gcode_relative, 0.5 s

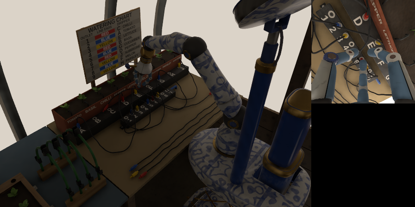R 626 20 174, 21 12 -97, 52 -86 0, 23, tips 0 -20 146, 17 10 146, -17 10 147. Base. Camera -322 887 1037, 55 -57 -62, -73 -68 -1

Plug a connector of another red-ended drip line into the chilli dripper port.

G91 G1 X5.9 Y2.8 Z-26.7 A0.0 B0.1 C-3.0 S6.0
M100 (thumb) 0.0 9.3 -3.9
M100 (index) -11.2 -6.4 -5.5
M100 (middle) 11.6 -6.4 -5.5
